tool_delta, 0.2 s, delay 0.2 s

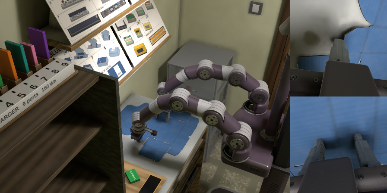R 95 1332 1539, 0 100 0, -88 0 47, 59. L -42 1319 1343, -1 95 30, 50 -26 83, 0. Base. Camera 1347, 0 60 80, 100 1 0

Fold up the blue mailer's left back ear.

R501499511500500500501 L502528486490499501501 B500500500
